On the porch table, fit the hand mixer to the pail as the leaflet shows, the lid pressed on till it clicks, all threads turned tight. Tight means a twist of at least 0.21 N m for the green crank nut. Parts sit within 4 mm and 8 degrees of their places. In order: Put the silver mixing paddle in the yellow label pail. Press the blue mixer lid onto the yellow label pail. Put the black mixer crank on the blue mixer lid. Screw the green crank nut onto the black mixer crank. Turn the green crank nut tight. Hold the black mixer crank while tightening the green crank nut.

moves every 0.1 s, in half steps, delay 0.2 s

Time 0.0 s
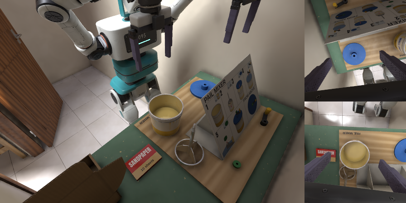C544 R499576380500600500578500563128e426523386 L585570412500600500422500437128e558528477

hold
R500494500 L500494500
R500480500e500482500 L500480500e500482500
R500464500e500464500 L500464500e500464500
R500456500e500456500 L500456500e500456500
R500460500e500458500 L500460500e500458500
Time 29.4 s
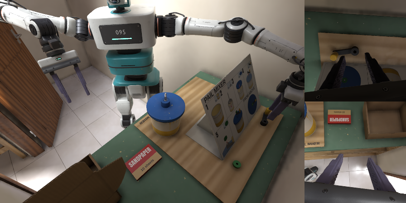C544 R421602365523591464416500446064e344534432 L629644367495600503445500417052e588568425

L499554502
L500548500
L498538499500500500460
L498522499500500500460
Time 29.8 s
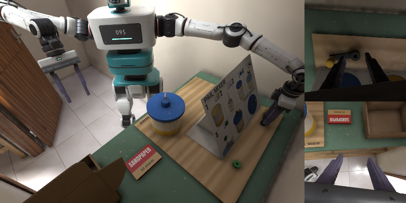C544 R421602365523591464416500446064e344534432 L629655368495600504445500417052e587572424

L500508500500500500460
L500502500
L500500500500500500460
L500500500
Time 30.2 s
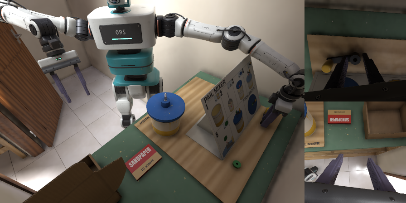C544 R421602365523591464416500446064e344534432 L629659368495600504445500417029e586575422

hold
hold
hold
L498476499
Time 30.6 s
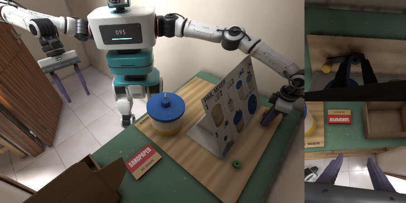C544 R421602365523591464416500446064e344534432 L629659368495600504445500417024e586575422

L495450496500498500500
L479430487500488500500
L464422476500478500500
L451418469500474500500
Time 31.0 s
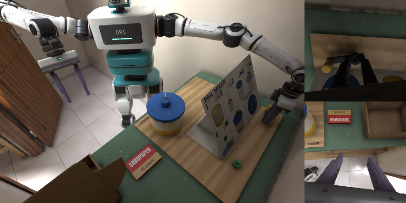C544 R421602365523591464416500446064e344534432 L628652367495600503446500416024e587572424

L447416468500472500500
L443416469499472502500
L441416468499472502500e491462495
L440418472502470501500
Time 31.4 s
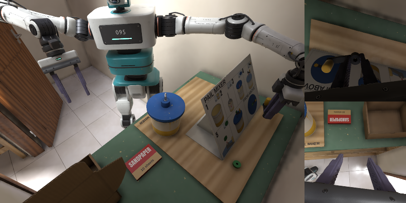C544 R421602365523591464416500446064e344534432 L617634360495600502464500407024e589564426

L437418473502470501500
L433420474500470500500
L430422477499470502500
L428426483499468502500
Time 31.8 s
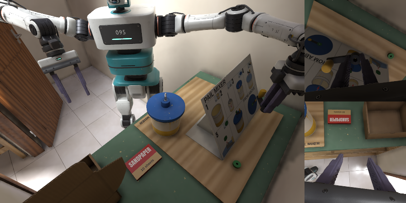C544 R421602365523591464416500446064e344534432 L606618354494600501483500401024e587557425

L423428484500468500500
L420432489502466501500
L414438493501466503500e481464494
L410446498499466502500
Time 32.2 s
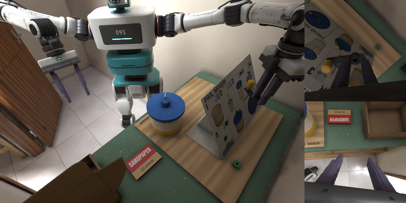C544 R421602365523591464416500446064e344534432 L588600349495600499510500401024e584550423

L406450503500466500500
L402460510500466500500
L402470517501466503500
L400482524501466503500
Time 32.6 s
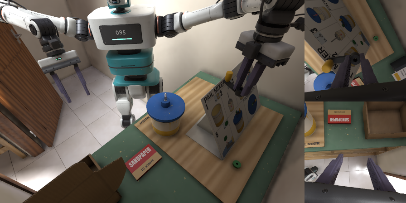C544 R421602365523591464416500446064e344534432 L568588349495600497535499406024e580543422

L400492531499468502500
L400502535499470502500e496482507
L403510540501470503500
L406522543501472503500
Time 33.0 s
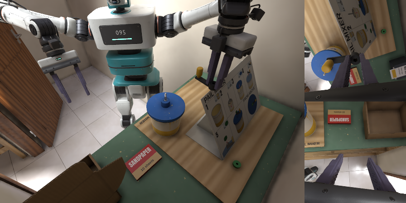C544 R421602365523591464416500446064e344534432 L549585354496600496555499416024e579540423

L409530546501474503500
L414536550501476503500
L419538549501478503500e489488496
L434534542501484503500e487486496
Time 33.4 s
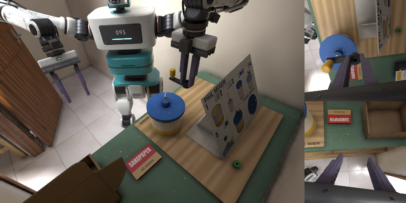C544 R421602365523591464416500446064e344534432 L528589363497600495571499430024e577537423

L455526530499488502500
L476516515
hold
L500500500502500501500
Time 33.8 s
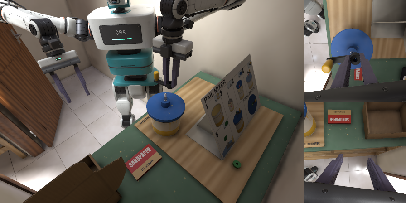C544 R421602365523591464416500446064e344534432 L513596372497600494580499440024e575534422

hold
hold
L485512495500502500500
L473526491500504500500
